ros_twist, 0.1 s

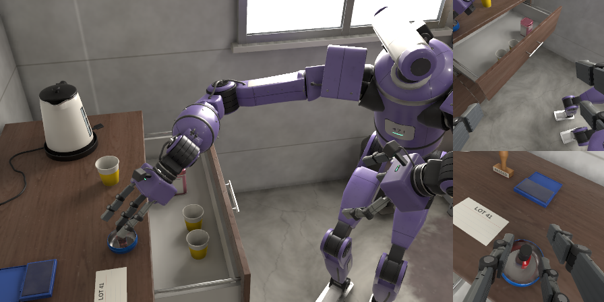R 781 -487 284, 73 -30 -61, -38 -93 1, 45. L 510 23 447, -20 -72 -66, -97 4 25, 128. Camera 1292 201 1102, -67 -46 -59, -56 83 -1

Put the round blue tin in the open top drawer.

right_twist: {linear: {x: 0.003, y: 0.001, z: 0.017}, angular: {x: 0.22, y: 0.56, z: 0.13}}
right_gripper: {position: 0.080}
left_twist: {linear: {x: 0.000, y: 0.000, z: 0.000}, angular: {x: 0.00, y: 0.00, z: 0.00}}
left_gripper: {position: 0.128}
